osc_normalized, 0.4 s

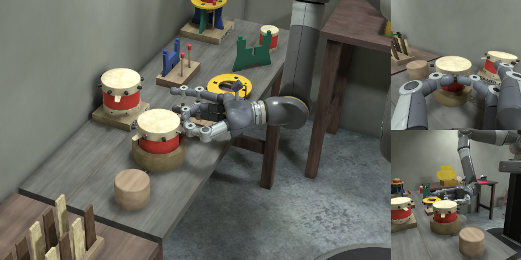R 629 12 97, 90 44 -8, 44 -90 1, 4, tips 0 -16 157, 30 93 176, 0 12 160, -30 101 174. Camera 208 1260 1021, 24 -78 -58, -95 -32 3

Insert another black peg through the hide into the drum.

[0.019, 0.014, -0.001, 0.000, 0.000, 0.000, 1.00, 0.000, -0.014, 0.009, 0.000, 0.000, 0.000, 0.000, 0.030, 0.017, 0.000, -0.009, 0.014]
